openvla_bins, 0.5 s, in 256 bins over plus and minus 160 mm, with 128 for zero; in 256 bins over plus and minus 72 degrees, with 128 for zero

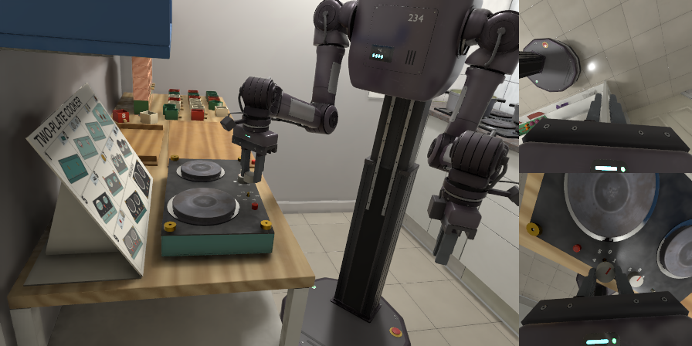R -21 4 931, -10 92 39, -73 -33 60, 33. L 350 157 706, -9 91 40, -28 36 -89, 15. Base. Camera 496, 10 -91 -40

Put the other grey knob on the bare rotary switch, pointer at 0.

125 146 133 129 128 128 48 128 128 128 128 128 128 34 128 128 128
